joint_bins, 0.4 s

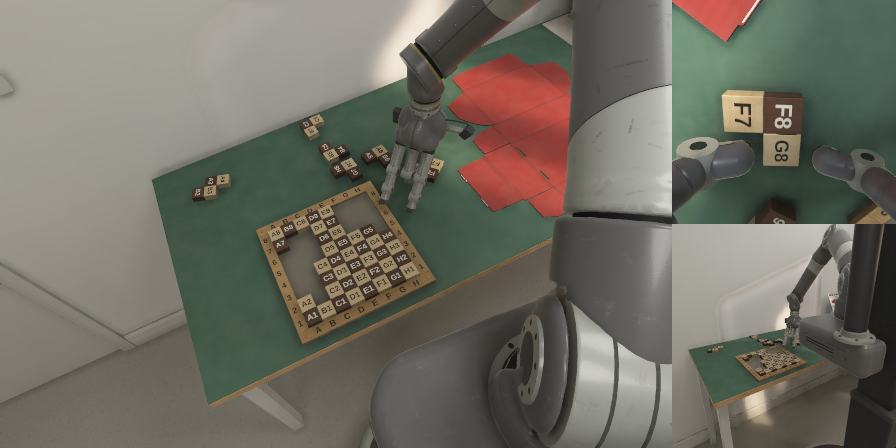R joints 33 58 27 95 -49 44 -129, 611 -122 23, -2 2 -100, -67 74 3, 42, tips 0 -34 158, 30 122 160, 0 31 160, -30 124 158. Torso joints 818. Base. Camera 43 188 775, 55 -9 -83, -33 -94 -12

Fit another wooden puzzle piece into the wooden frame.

127 130 127 128 128 124 131 47 128 132 128 128 128 128 128 123 128 128 128 128 128 128 128 128
